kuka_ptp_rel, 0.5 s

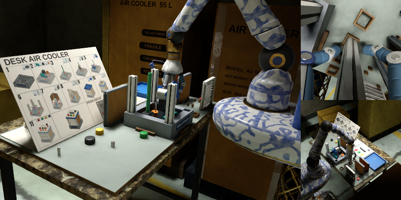R joints -11 29 -18 117 15 37 72, 462 -33 96, -1 0 -100, 1 -100 0, 44, tips 0 -29 147, 28 16 147, -25 14 147. Torso joints 539. Base. Camera -36 998 437, 48 -82 -32, -85 -52 6

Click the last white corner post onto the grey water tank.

PTP_REL {A1 0.15, A2 0.56, A3 0.22, A4 0.01, A5 0.30, A6 -0.55, A7 -0.20}
GRIP(25.3)
SET_thumb({thumb_x 0.0, thumb_y 8.0, thumb_z 0.0})
SET_index({index_x -6.7, index_y -3.5, index_z -0.1})
SET_middle({middle_x 7.3, middle_y -4.3, middle_z 0.1})
